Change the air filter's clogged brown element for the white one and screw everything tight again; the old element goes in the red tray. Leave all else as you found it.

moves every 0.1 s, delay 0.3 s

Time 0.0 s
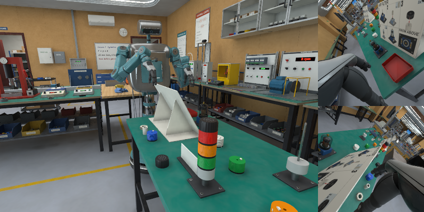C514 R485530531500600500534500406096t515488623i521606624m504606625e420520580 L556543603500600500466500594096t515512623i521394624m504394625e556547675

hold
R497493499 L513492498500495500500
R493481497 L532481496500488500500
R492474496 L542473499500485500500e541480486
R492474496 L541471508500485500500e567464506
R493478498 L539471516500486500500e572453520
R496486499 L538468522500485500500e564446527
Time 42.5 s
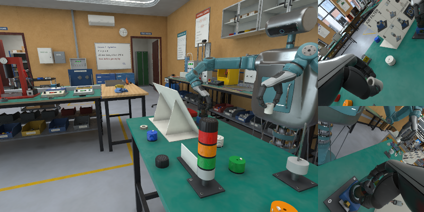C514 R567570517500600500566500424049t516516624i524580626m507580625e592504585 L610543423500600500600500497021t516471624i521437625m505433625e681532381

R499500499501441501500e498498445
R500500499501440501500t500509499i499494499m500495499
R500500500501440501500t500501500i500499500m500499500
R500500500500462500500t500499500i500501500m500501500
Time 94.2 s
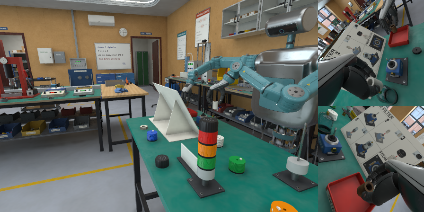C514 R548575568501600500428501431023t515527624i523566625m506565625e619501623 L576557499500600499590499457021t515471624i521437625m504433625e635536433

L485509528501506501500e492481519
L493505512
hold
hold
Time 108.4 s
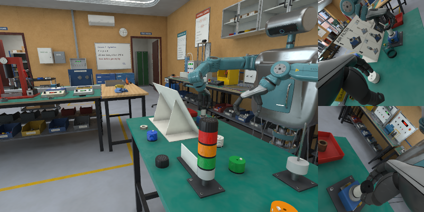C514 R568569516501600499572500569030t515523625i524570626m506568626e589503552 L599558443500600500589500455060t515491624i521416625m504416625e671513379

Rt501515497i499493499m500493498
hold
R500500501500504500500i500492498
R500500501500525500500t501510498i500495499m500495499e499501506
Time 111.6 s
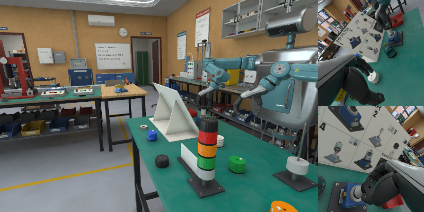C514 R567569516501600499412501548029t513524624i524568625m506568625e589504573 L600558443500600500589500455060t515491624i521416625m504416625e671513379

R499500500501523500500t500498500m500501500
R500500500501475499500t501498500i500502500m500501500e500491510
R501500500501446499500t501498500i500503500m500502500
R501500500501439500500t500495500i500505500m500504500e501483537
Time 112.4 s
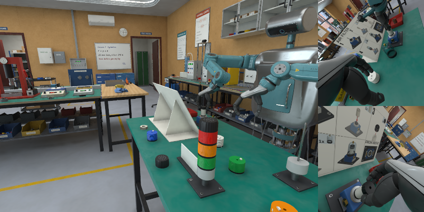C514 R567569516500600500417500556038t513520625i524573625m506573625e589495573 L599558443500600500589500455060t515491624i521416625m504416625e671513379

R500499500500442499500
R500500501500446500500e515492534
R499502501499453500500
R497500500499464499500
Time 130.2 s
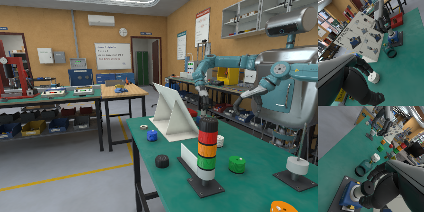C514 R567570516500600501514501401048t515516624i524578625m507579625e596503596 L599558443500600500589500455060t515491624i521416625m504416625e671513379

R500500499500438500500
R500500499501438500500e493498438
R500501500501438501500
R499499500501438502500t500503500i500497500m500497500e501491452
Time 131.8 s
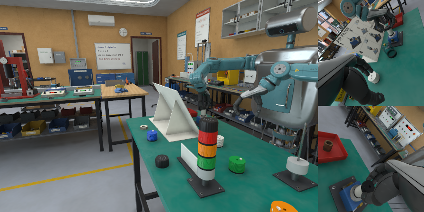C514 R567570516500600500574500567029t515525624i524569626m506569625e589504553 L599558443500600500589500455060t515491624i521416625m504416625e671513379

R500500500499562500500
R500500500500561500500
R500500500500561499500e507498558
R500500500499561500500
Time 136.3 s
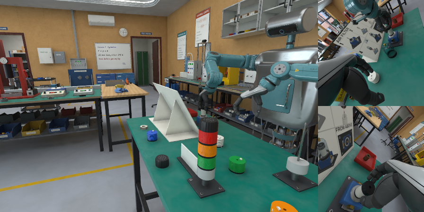C514 R567569516500600500481500598047t514516624i524578626m507578625e589493556 L599558443500600500589500455060t515491624i521416625m504416625e671513379

R504492487500447500500
R504498484500446500500e503489523
R505500482500446500500
R505500482500446500500
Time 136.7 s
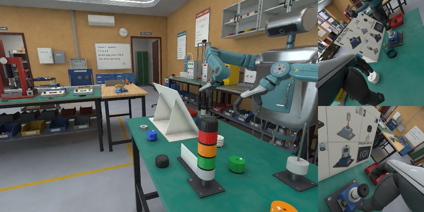C514 R568562514500600500426500567068t515505624i524589626m507588625e590485565 L599558443500600500589500455060t515491624i521416625m504416625e671513379

R505501483500447500500e504498531
R505501483500447500500e505498529
R505501482499446499500e505500526
R504500484499449499500e505497518
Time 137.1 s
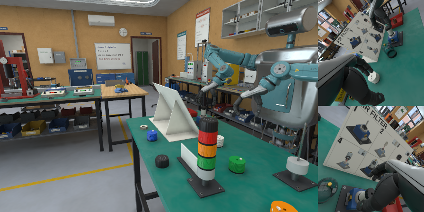C514 R570561506500600501400500495069t515505624i524589626m507589625e592483576 L599558443500600500589500455060t515491624i521416625m504416625e671513379

R503500487499457499500
R503501488499463499500e503487496
R502500488499467499500e502485486
R500499490499471500500e499497491
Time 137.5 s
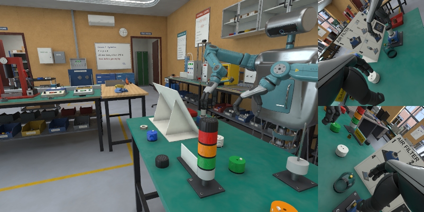C514 R572562499500600501431501428069t515505624i524589626m507589625e594481582 L599558443500600500589500455060t515491624i521416625m504416625e671513379

R500500491500474501500e494520502
R501501492500474501500e491538507
R502502491500472500500e491546506
R504502489500464500500e491554495
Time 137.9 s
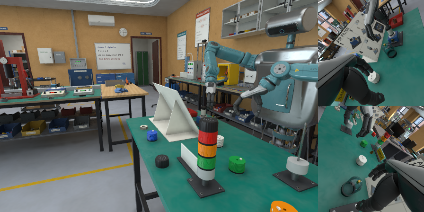C514 R573562495500600500470500405069t515505624i524589626m507589625e593481580 L599558443500600500589500455060t515491624i521416625m504416625e671513379

R504505488500457500500e492551480
R503509489500451500500e494539464
R503512490499449500500e496527452
R503510493499463500500e498515461
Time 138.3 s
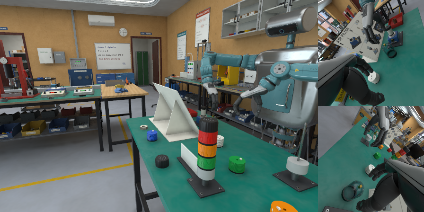C514 R574563490500600501516501401069t515505624i524589626m507589625e590501578 L599558443500600500589500455060t515491624i521416625m504416625e671513379

R501505497500483500500
hold
hold
hold
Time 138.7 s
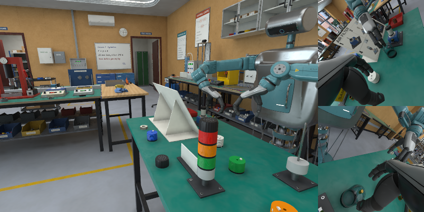C514 R575566487501600500568499426069t515505624i524589626m507589625e588509564 L599558443500600500589500455060t515491624i521416625m504416625e671513379

hold
R499518501
R498535501t500504500i500498500m500497500
R499543501t500510500i500493500m500492500
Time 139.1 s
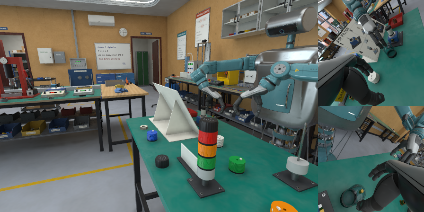C514 R575567487500600500569500427069t515505624i524589626m507589625e588508563 L599558443500600500589500455060t515491624i521416625m504416625e671513379

R499538500t500513500i500489500m500488500
R500523500t500512500i500489500m500488500
R500508500t500499500i500494500m500495500
Rt500502500i500500499m500499500
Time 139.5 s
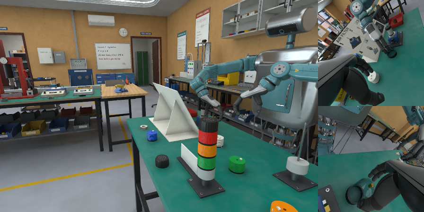C514 R574582487501600500569500427054t515513624i524583626m507582625e589517561 L599558443500600500589500455060t515491624i521416625m504416625e671513379

R500499501500499500500t501509499i499498499m499498499
R499482501500491500500t501516498i499496499m499495498e498487494
R500461500500480500500i499494500
R500444499500469501500t501515498i500492499m500492498
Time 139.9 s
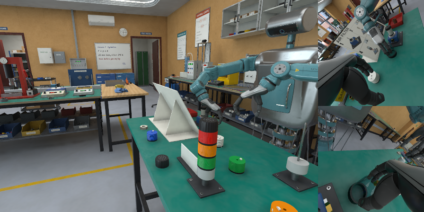C514 R574584487500600500569500428052t515513624i524580625m507579626e590518561 L599558443500600500589500455060t515491624i521416625m504416625e671513379

R500438502500461500500
R496439513501457500500e504467466
R493447526501456500500i499492500m500492499e504468477
R488466544501456500500e501476497
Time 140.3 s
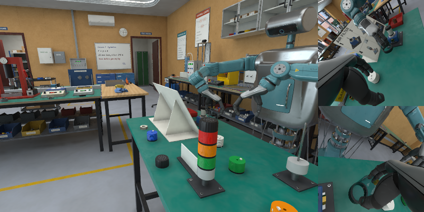C514 R574564488500600499592500460050t515515624i524580625m506579625e589508552 L599558443500600500589500455060t515491624i521416625m504416625e671513379

R485486556501456500500e498478513
R485503556501456500500e497483519
R488511545501459500500e498490518
R493509526501474499500e499496510
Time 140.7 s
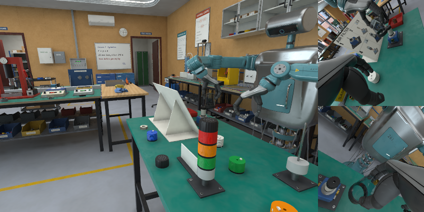C514 R570549504499600499597501522049t515515624i524580626m506579625e589497549 L599558443500600500589500455060t515491624i521416625m504416625e671513379

R497503510501489499500
R499500502501498500500
hold
hold
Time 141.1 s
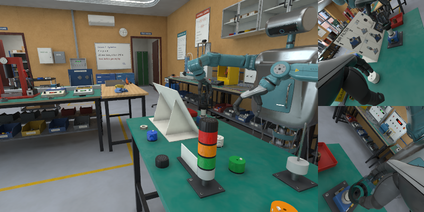C514 R567552516501600499581500558049t515515624i524580626m506579625e589495554 L599558443500600500589500455060t515491624i521416625m504416625e671513379

R500514500
R500529500
R500536500
R500534500
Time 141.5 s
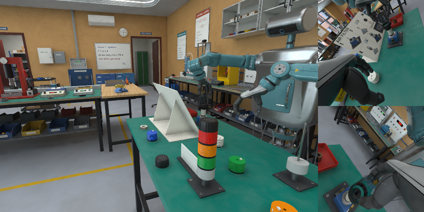C514 R567554516500600500581500558049t515515624i524580626m506579625e589496554 L599558443500600500589500455060t515491624i521416625m504416625e671512379

R501526500
R500517500500504501500t500515498
R500509500500523501500e499504508
R499503501500544501500e497503520
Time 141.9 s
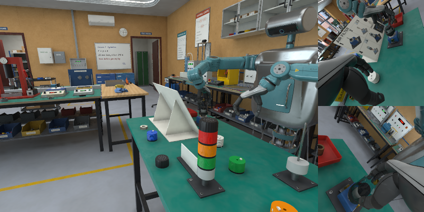C514 R567568516501600500582499558049t515515624i524580626m506579625e589504553 L599558443500600500589500455060t515491624i521416625m504416625e671513379

R499503501499556500500
R499503501499559500500e498504544
R499503501500559500500
R499503501500559500500e505498555
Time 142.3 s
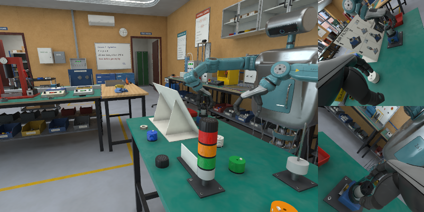C514 R567569516500600500600500510049t514515624i524579626m506579625e588505560 L599558443500600500589500455060t515491624i521416625m504416625e671513379

R499503501499559500500
R500503501499559500500e513493556
R500502501500558500500
R500502501500556500500e516483540
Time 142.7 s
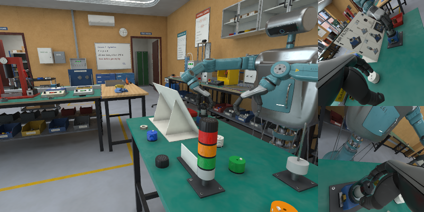C514 R567569516500600501574501432049t514515624i524579626m506579625e591505582 L599558443500600500589500455060t515491624i521416625m504416625e671512379

R500502500499546500500
R500502500499536500500
R500503500500531500500
R500502500500530500500
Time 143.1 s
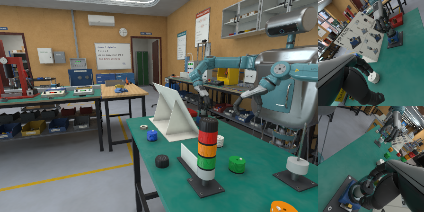C514 R567569516500600501506501400049t514514624i524579626m506578625e597498598 L600558443500600500589500455060t515491624i521416625m504416625e671512379

R501502500500529500500e503492504
R501503500500529499500e503508508
R501502500500529500500t503516498
R500502500500531500500
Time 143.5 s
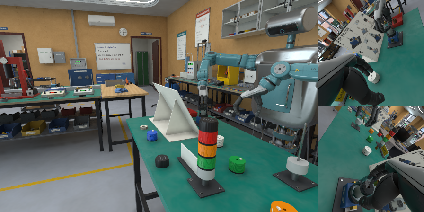C514 R567569516500600501464500407049t514514624i524579626m506578625e599492600 L600558443500600500589500455060t515491624i521416625m504416625e671513379

R500503500500538500500
R500502500500546500500
R500502499500552500500
R500502499500556500500e482508459
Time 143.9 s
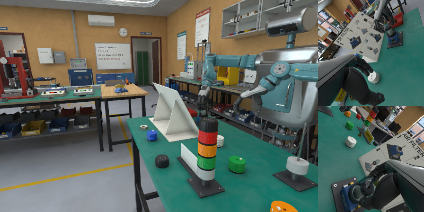C514 R567569517500600500426500433049t514514624i524579626m506578625e599497601 L599558443500600500589500455060t515491624i521416625m504416625e671512379

R500502499500558500500
R500502499501559500500e485508447
R500502499501559500500
R500502499501559500500t505516498i499494499m501494499e493503448
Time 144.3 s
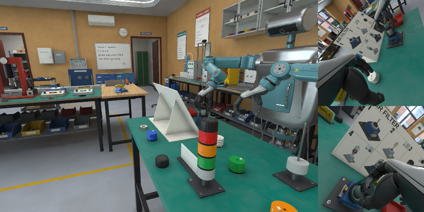C514 R567569517500600499400501504049t514514624i524578626m506578625e592501587 L600558443500600500589500455060t515491624i521416625m504416625e671513379

R500502499501558500500e497485448
R500502499501558500500e500478451
R499499499501544501500e502483465
R499497499500522500500
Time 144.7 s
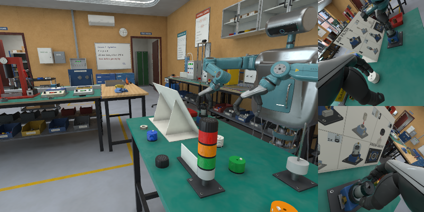C514 R568570517501600500436501577050t514514624i524579625m507578625e588501566 L600558443500600500589500455060t515491624i521416625m504416625e671512379

R498496499
hold
hold
Rm500493498
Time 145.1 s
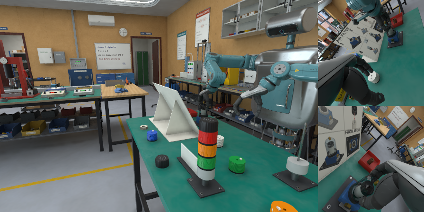C514 R568569517501600500471500596050t514514624i524579625m507579625e588497558 L599558443500600500589500455060t515491624i521416625m504416625e671513379

R498498500t502507500i499497500m500497500
R498500499t500499500i500501500m500501500
R499501499500501501500
R499502499500497501500t500499500i500502500m500502500
R499502500500477500500t501498500i500502500m500502500e500492509
R499501500500455500500t501497500i500503500m500503500
R500499501500444500500t501494500i500505500m500506500e501483532
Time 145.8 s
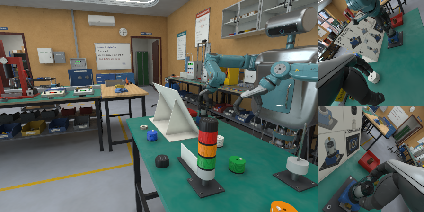C514 R568570516500600500471500596053t514512624i523581625m507580626e588497558 L599558443500600500589500455060t515491624i521416625m504416625e671513379

R501500501500443500500
R500500500500443500500t500497500e505488545
R500500500500442500500t500499500e509488547
R501500500500442499500e512498555
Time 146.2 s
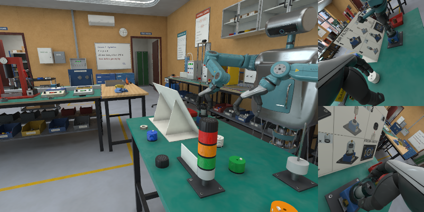C514 R567570516500600500420500560061t515508624i523585625m507585626e589491569 L599558443500600500589500455060t515491624i521416625m504416625e671513379

R501500500499443499500
R499501501499445499500
R499500501499447500500
R499499500499458500500
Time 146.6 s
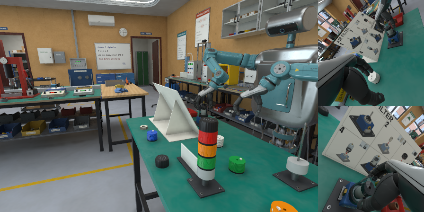C514 R568570516500600501402501480065t515506624i523586625m507587626e594490589 L599558443500600500589501455060t515491624i521416625m504416625e672512379

R498499500499472500500
R498500500500479499500e502483494
R499500500500481499500
R499500500500481500500
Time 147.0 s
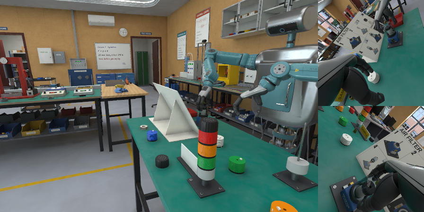C514 R568570516500600500436500423065t515506624i523586625m507587626e599486597 L599558443500600500589500455060t515491624i521416625m504416625e671512379

R498498500500481501500e499499498
R500500500500479500500e498525512 Le501497501
R500501500500475500500e498543517
R500502501500472500500e498544512
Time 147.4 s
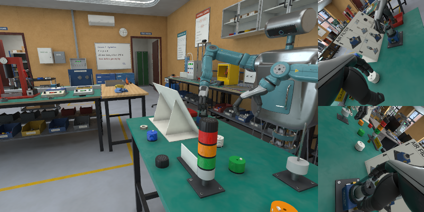C514 R567570516500600500460500408065t515506624i523586625m507587626e598482594 L599558443500600500589500455060t515491624i521416625m504416625e671513379

R500500501500472500500e498537504
R500500501500465500500
R500500500500453500500
R500500499500444500500
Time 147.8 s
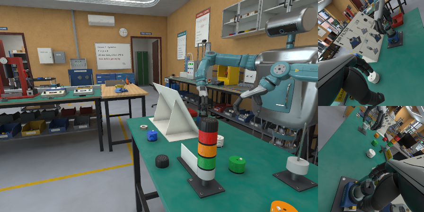C514 R567570516500600500495500400065t515506624i523586625m507587626e598498599 L599558443500600500589500455060t515491624i521416625m504416625e671512379

R500500499500441500500
R500500499500441500500
R500500500500442500500e490503443
R500501500501442501500e494495443
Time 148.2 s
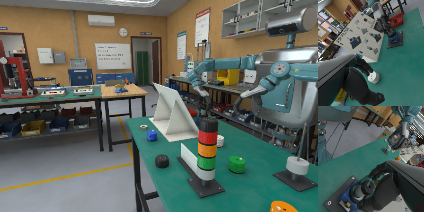C514 R567570517500600500559500420065t515506624i523586625m507587626e592506585 L599558443500600500589500455060t515491624i521416625m504416625e671512379

R499500500501442502500t500501500m500499500
R499499500501441502500t500507500i500494500m500494500e501494455
R499500500502441501500t500512500i500488500m500488500
R499500500502456501500t500512500i500488500m500488500
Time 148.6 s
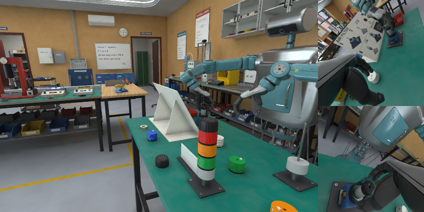C514 R568570516501600498600499491065t515506624i523586625m507587626e588507563 L599558443500600500589500455060t515491624i521416625m504416625e671512379

R499499500501479502500t501502500i501500500m500499499
R498499501501494502500t500507500i500499500m500500499
Rt500513498i499496499m500497498
R499500500t501514498i499494499m500495499
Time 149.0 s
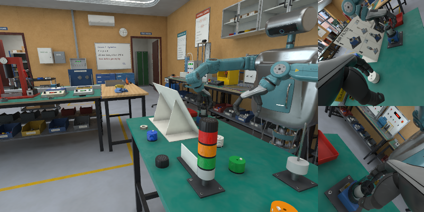C514 R568570516502600499582499557051t515513625i524579626m507578626e589506553 L599558443500600500589500455060t515491624i521416625m504416625e671513379

R500500500500506501500t501515498i499491499m500492499
R500500501500526501500e498500509
R500500501500546500500
R499500500500556500500t502515498
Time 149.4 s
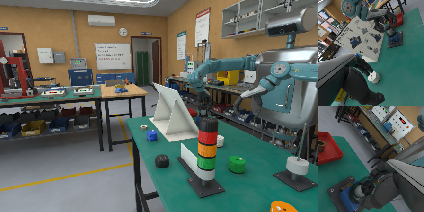C514 R567570516500600500582500558050t515515624i524580625m506580625e589506553 L599558443500600500589500455060t515491624i521416625m504416625e671513379

R499500500500558500500e499501544
R500500500499558500500
R500500500499559500500e506496558
R499500501500559500500
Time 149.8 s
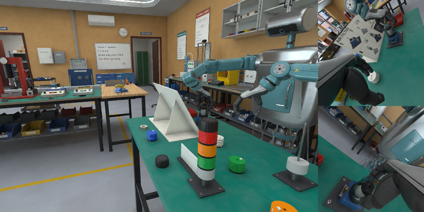C514 R567570516500600501600500497050t514515624i524579625m507579625e588507566 L599558443500600500589500455060t515491624i521416625m504416625e671513379

R500500500500558500500
R500500500499557501500e516488549
R500500500499555501500
R500500500499545500500
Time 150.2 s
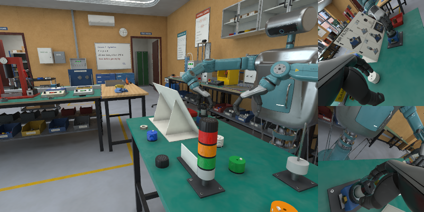C514 R567570516500600501564501423050t515515624i524579625m507579625e593505588 L599558443500600500589500455060t515491624i521416625m504416625e671512379

R500500500499535500500e507478512
R500500500500530500500
R500500500500529500500e503479501
R501500500500529500500e503495504
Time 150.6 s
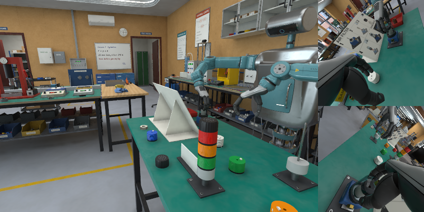C514 R567570516500600500498500400050t515514624i524579625m507579625e598497600 L599558443500600500589500455060t515491624i521416625m504416625e671513379

R501500499500529499500e502511506
R500500499500529499500e502522508
R500500500500531500500e500524503
R499500500500538501500
